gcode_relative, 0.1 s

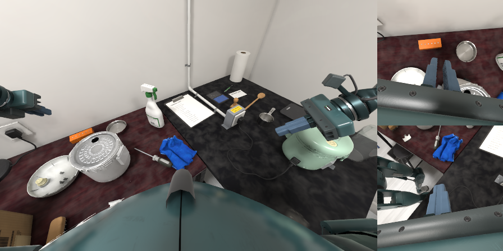R 336 -287 296, 11 70 -71, 99 -17 -1, 0. L 483 519 270, 52 12 -85, 23 -97 0, 13. Base. Head -2 47. Camera 109 -3 580, 68 -3 -74, -4 -100 0

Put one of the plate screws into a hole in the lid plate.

T1 G91 G1 X0.0 Y0.0 Z0.0 A0.0 B0.0 C0.0 S3.1
T2 G91 G1 X5.9 Y7.7 Z-6.3 A-0.2 B0.5 C3.8 S13.2
